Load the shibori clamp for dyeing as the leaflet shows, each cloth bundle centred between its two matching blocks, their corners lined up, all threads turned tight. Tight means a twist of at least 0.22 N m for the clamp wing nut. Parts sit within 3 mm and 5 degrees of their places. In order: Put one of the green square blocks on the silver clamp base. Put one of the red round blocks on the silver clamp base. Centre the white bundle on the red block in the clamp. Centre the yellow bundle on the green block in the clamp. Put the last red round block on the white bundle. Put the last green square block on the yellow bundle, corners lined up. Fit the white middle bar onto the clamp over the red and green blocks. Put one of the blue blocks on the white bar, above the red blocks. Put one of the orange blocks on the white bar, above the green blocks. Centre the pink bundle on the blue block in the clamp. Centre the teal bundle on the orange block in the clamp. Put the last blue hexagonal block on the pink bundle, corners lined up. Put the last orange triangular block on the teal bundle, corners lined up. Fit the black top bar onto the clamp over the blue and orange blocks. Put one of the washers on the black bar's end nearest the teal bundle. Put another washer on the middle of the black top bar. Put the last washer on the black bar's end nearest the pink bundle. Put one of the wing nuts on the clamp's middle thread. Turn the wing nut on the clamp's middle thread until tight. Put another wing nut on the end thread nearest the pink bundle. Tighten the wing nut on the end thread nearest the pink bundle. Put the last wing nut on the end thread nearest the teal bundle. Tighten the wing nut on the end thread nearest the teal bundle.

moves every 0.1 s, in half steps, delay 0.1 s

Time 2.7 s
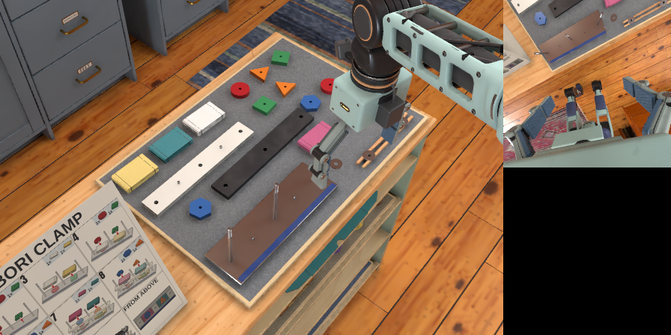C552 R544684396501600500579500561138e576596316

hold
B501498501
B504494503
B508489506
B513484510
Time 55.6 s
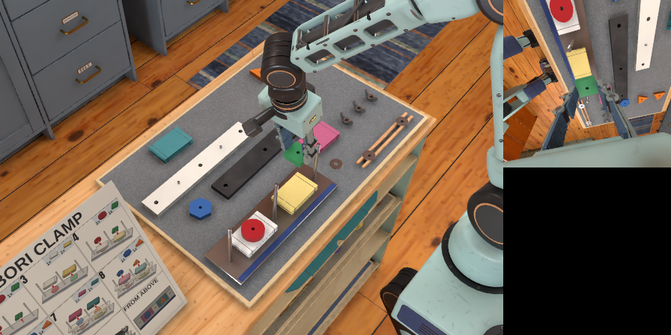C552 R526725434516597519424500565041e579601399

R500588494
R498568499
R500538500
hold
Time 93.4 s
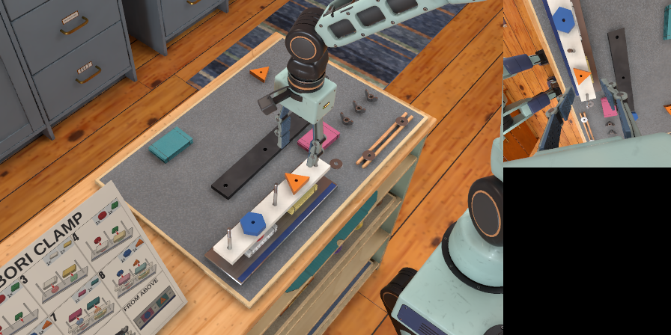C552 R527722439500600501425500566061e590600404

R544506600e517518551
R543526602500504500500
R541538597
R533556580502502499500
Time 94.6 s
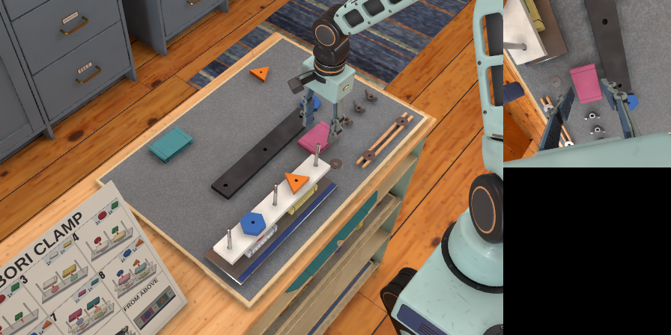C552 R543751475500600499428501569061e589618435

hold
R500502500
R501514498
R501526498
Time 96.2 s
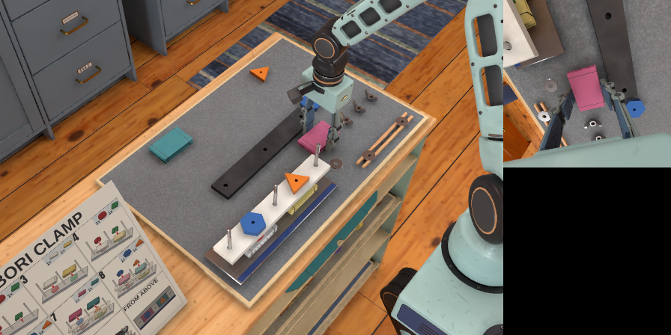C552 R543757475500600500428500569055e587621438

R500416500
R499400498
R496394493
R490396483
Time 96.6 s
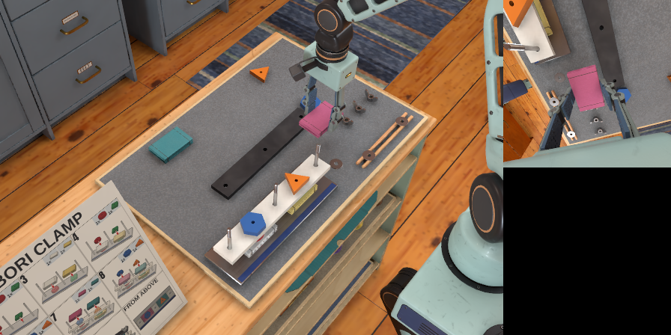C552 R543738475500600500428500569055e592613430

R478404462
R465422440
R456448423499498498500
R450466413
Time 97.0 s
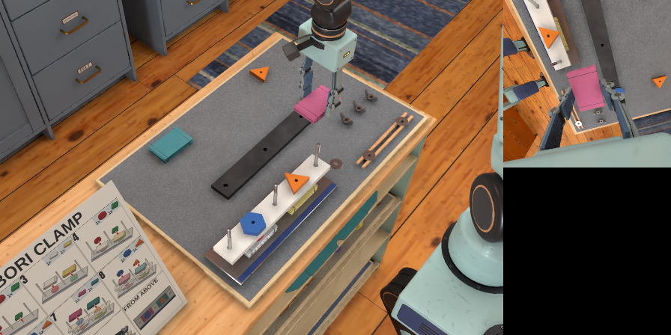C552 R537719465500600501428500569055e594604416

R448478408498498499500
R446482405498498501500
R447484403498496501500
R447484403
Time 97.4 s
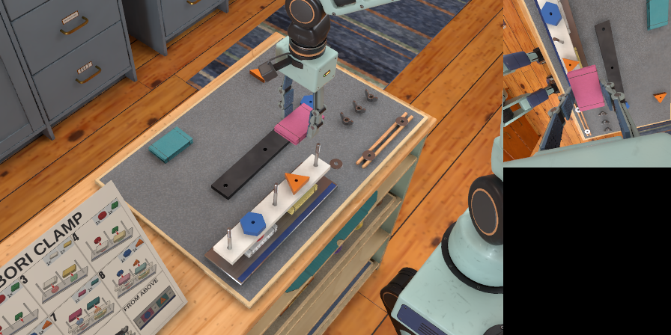C552 R526714445500600500427500568055e591600406

R448484406
R448486408500498500500
R448492406
R448504408498498501500e476506503
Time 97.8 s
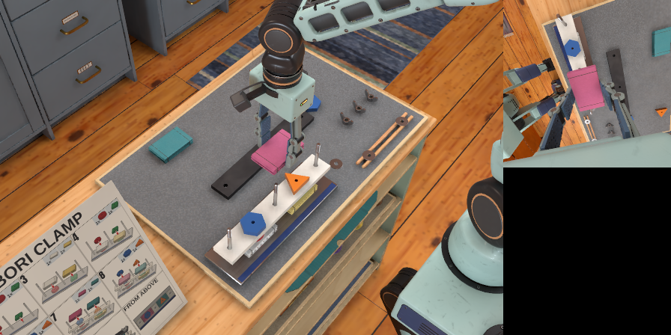C552 R514711424501600501425500567055e587599399

R453532418498498501500
R462562437
R477584458
R489592480
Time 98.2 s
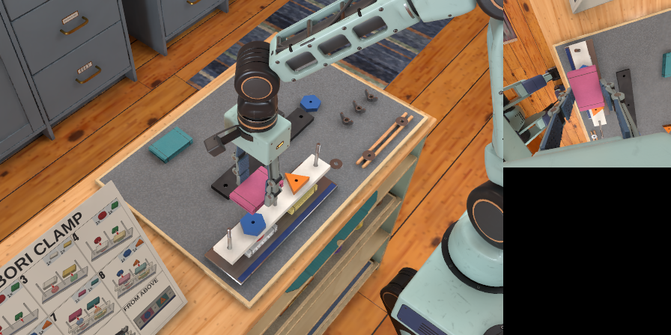C552 R505720408501600500425501566055e580602402

R497584495499498502500
R500566500
R502534501
hold
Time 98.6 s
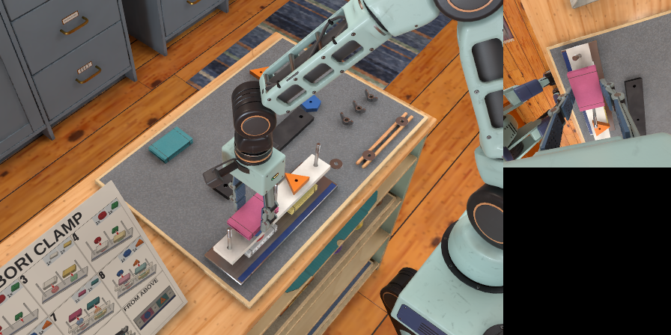C552 R504737407501600500424501565055e570607409

hold
hold
R500510500
R498518499
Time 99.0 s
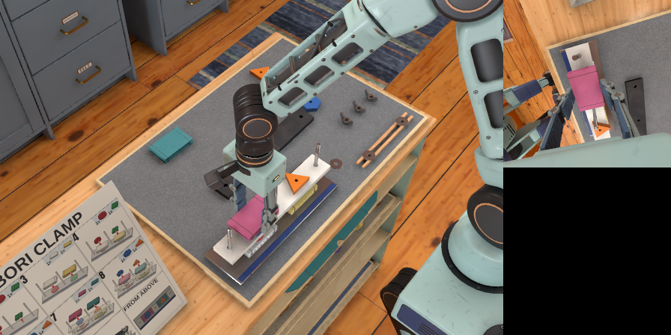C552 R504737407500600500424500565055e569608409

R498514499
hold
hold
R500502500500500500515
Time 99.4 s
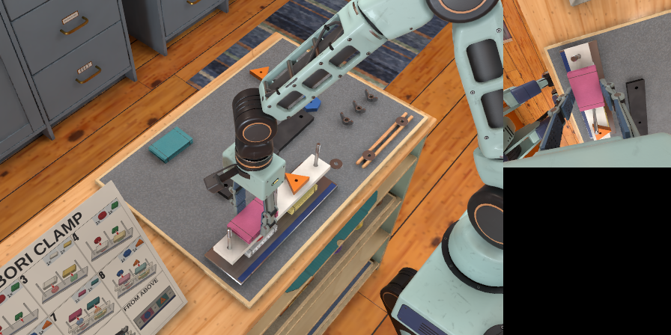C552 R504739407500600500424500565055e568609410

hold
hold
hold
hold
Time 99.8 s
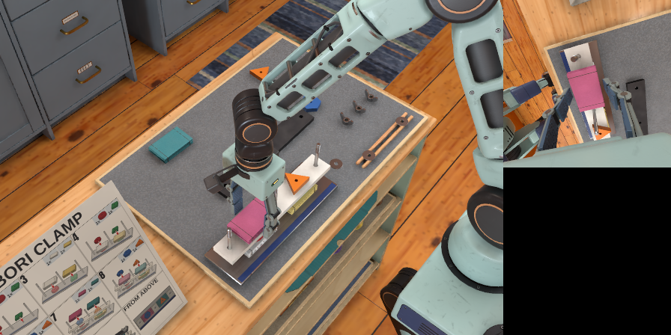C552 R504739407500600500424500565070e568609410

hold
R500484500
R499458502
R492438514
R473430536
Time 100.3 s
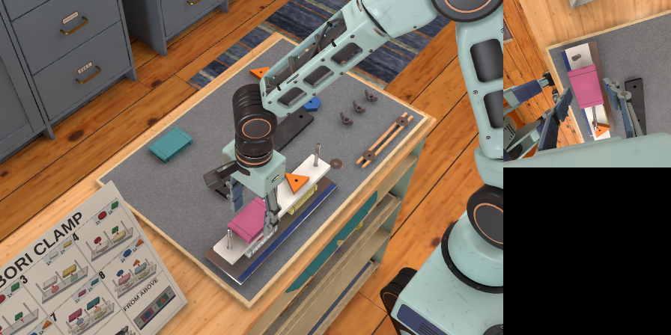C552 R504735407500600500424500565070e570607408

R456450558498502499500
R442486577
R435514587
R435528587
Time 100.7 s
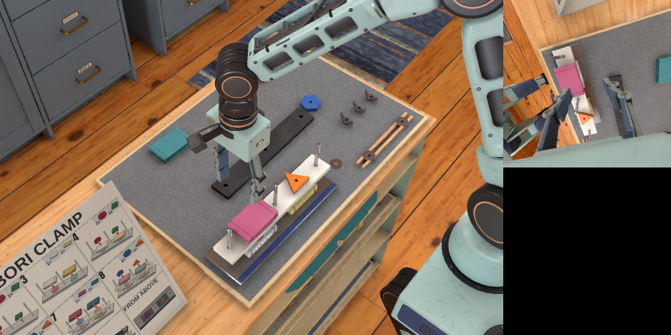C552 R496725418500600499425500566070e570609412

R436532585502502501500
R435534587
R436534585502502501500
R435534587
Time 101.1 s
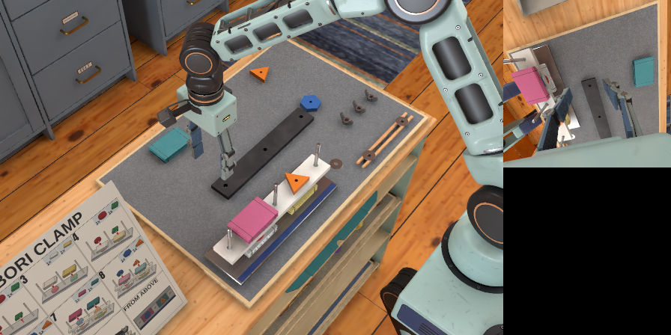C552 R482731437501600499425501567070e559622423

R436534585e451582538
R435534587503502503500
R436536585
R440540578
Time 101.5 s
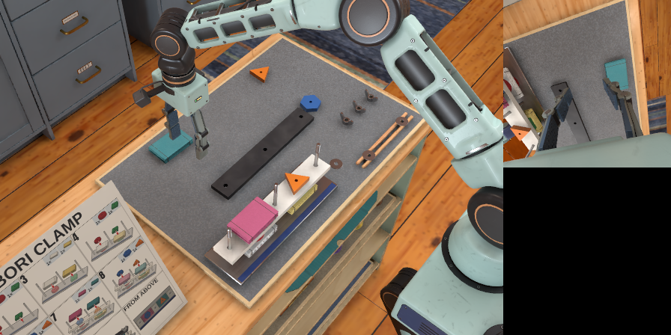C552 R468738456501600499426501567070e547640431

R452546565502502501500
R467554542
R482548520
R491526508
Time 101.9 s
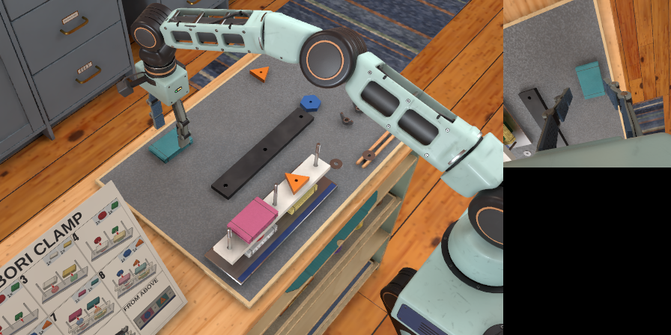C552 R458748469502600499427502568070e535663432

hold
hold
R499500502
R499506502
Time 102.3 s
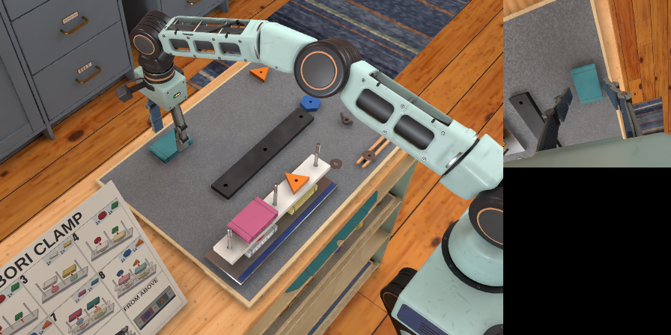C552 R457751470501600500427501568070e534666432

R500518500
R498528499
R500532500
R500528500
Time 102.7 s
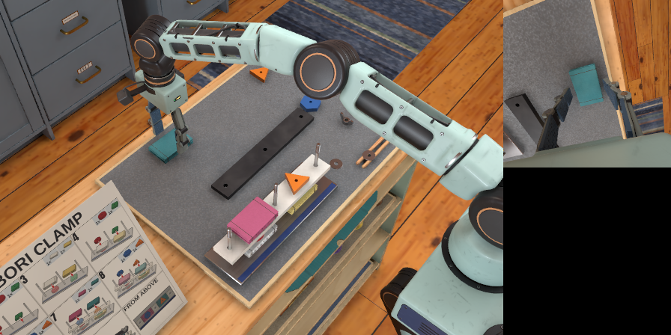C552 R457755470501600500427501568070e534668432

hold
R498502499
hold
hold
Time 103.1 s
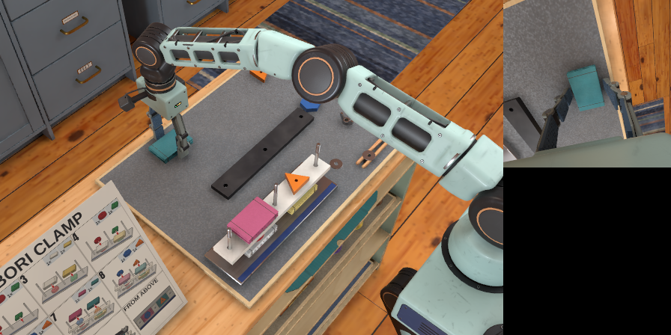C552 R457758470501600500427500568070e534670432

R500500500500500500460
R500500500500500500460
R500500500500500500460
R500500500500500500460
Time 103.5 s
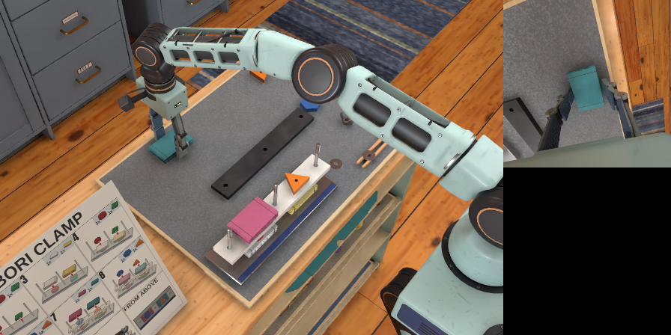C552 R457758470501600500427500568056e534670432

R500500500500500500490
R500500500500500500490
R500490500500500500490
R500464500
R510438495
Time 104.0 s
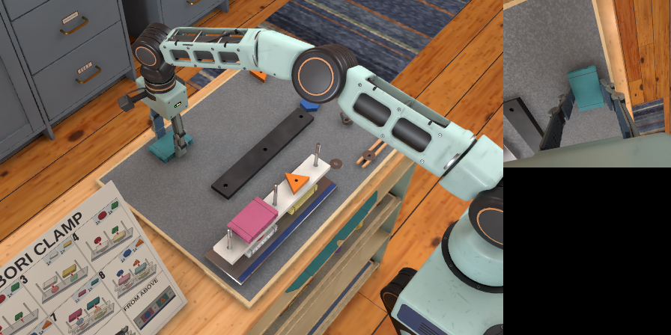C552 R457758470501600500427500568055e534669432

R530420484
R554420472
R574434461498498499500
R587448452e582390503
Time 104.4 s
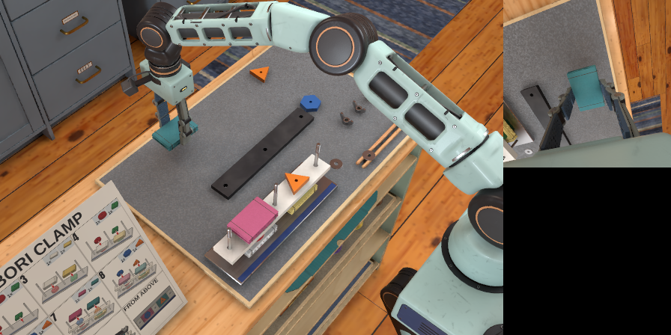C552 R463743467500600501427499568055e541651433

R592458450
R592460450499498498500
R590464449
R592464450
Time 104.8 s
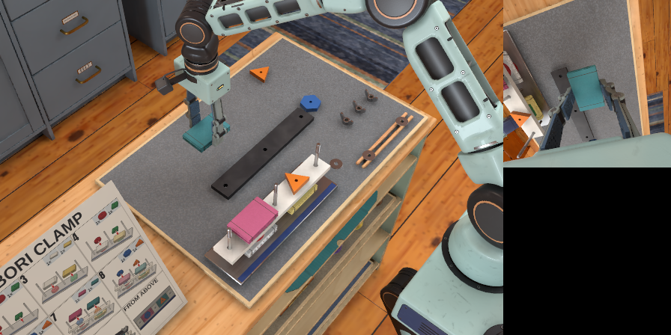C552 R482732457500600501426499567055e559628431

R592462450
R591464451497498497500
R592464450
R591470451
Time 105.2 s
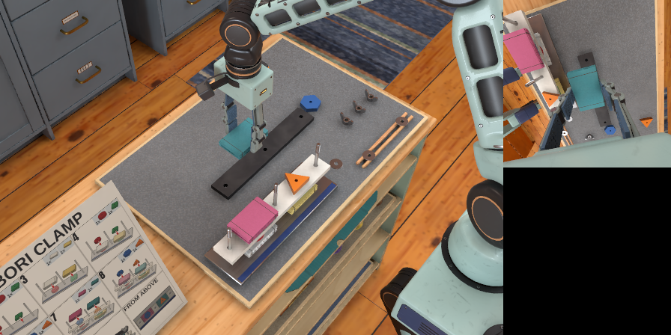C552 R502724446500600501425499567055e575611421

R592482448498498499500
R585508452
R564548465
R539576480
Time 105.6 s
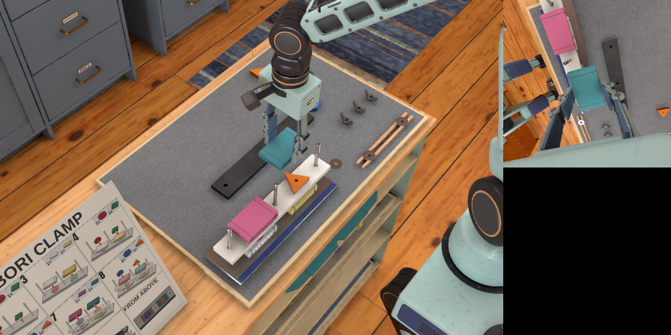C552 R521721435499600501425499566055e588601406

R517576490
R503556497
R498526499
R500506500
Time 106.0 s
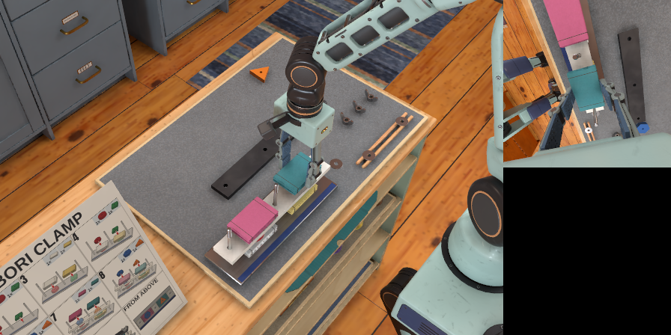C552 R527736432501600500425501566055e585604412

hold
hold
R498510501
R498518499
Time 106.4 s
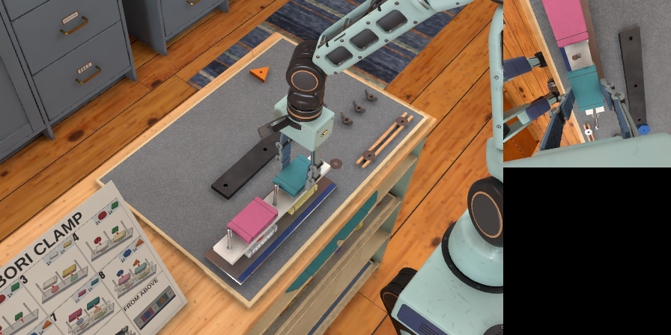C552 R527737432500600500425500566055e585604412

R500514500
hold
hold
R500502500500500500510
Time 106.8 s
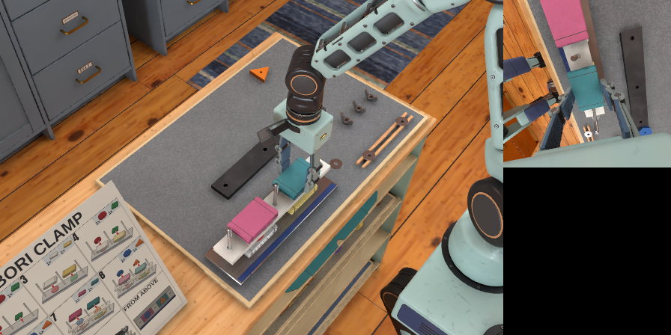C552 R527739432500600500425500566055e584605414

hold
hold
hold
R500484500
